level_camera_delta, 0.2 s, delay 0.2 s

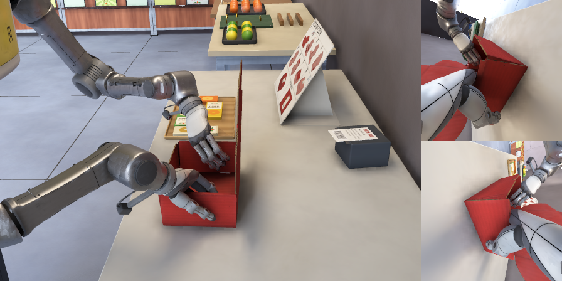R -16 590 868, 69 71 -13, 9 9 99, 3, tips 19 52 132, 23 71 134, 6 71 133, -11 70 130. L 6 588 1130, 62 78 -6, 9 1 100, 39, tips 15 -26 134, 25 -83 136, 7 -79 135, -11 -75 131. Base. Camera 627, -1 43 90, 100 3 0

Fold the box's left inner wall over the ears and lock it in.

R500508499500499499497t504531481i500484495m500493498r499497499 L501502501500500501494t500495500i500501500m500501500r499501500 B500500500
